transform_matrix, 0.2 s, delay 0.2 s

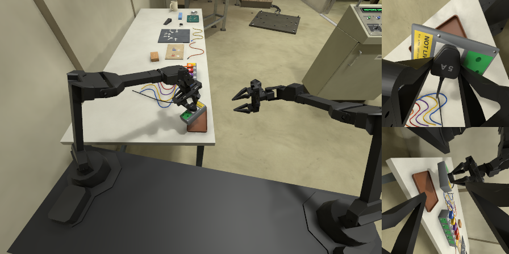R 451 -75 977, -25 92 -30, -5 29 95, 66. L 437 128 937, 11 -16 -98, -80 57 -18, 39. Camera -133 15 1500, 61 12 -78, 20 -98 0
right matrix: -0.966 -0.055 -0.251 0.451 -0.256 0.294 0.921 -0.075 0.023 0.954 -0.298 0.977; gripper: 0.066
left matrix: -0.588 -0.801 0.110 0.437 -0.806 0.569 -0.163 0.128 0.068 -0.184 -0.981 0.937; gripper: 0.039

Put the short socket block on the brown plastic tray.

right matrix: -0.966 -0.056 -0.251 0.450 -0.256 0.294 0.921 -0.076 0.023 0.954 -0.298 0.977
left matrix: -0.261 -0.963 0.072 0.452 -0.965 0.257 -0.059 0.128 0.039 -0.085 -0.996 0.928; gripper: 0.029
